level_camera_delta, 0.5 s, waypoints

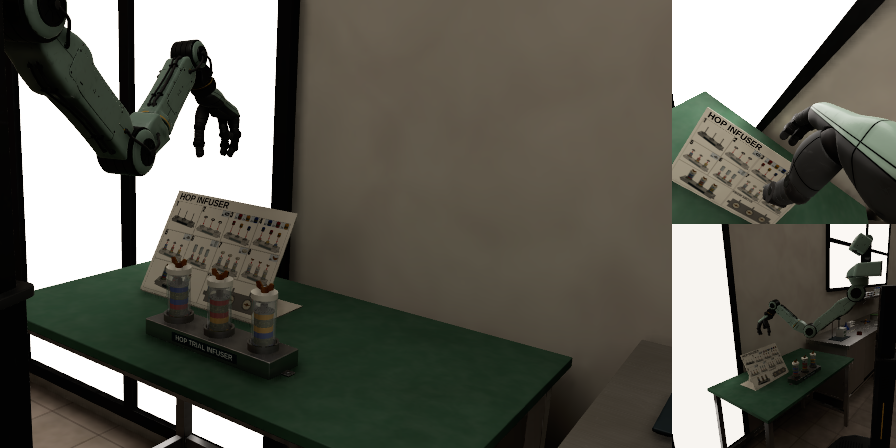R -303 248 1849, -3 100 -4, 55 5 83, 79, tips 20 7 149, 31 105 150, 8 106 150, -14 48 80. Base. Camera 660, 1 23 97, 100 -5 0

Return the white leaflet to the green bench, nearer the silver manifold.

done
